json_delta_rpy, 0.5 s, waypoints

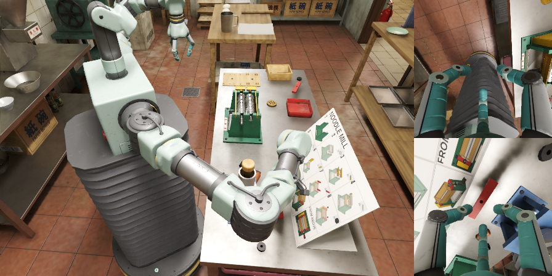R 414 -409 92, 0 0 -100, -86 52 0, 44, tips 0 -30 146, 26 15 146, -26 15 147. L 347 314 311, 1 0 -100, 97 -25 1, 54, tips 0 37 147, 29 -16 147, -31 -18 147. Base. Camera -22 -775 853, 30 66 -69, 90 -43 -3

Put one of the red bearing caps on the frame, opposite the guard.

{"right": {"position": {"x": -0.3, "y": -1.9, "z": -0.2}, "thumb": {"thumb_x": 0.0, "thumb_y": -0.2, "thumb_z": 0.0}, "index": {"index_x": 0.0, "index_y": 0.4, "index_z": -0.1}, "middle": {"middle_x": -0.4, "middle_y": 0.3, "middle_z": 0.1}}, "left": {"position": {"x": 0.0, "y": -0.1, "z": 0.0}, "rotation": {"roll": 0.0, "pitch": 0.0, "yaw": 0.1}, "grip": 0.28, "thumb": {"thumb_x": 0.0, "thumb_y": -7.9, "thumb_z": -1.5}, "index": {"index_x": -6.4, "index_y": 4.1, "index_z": -1.6}, "middle": {"middle_x": 8.0, "middle_y": 4.5, "middle_z": -2.0}}, "base": {"forward": -0.1, "left": -0.1, "turn_left": 0.0}}
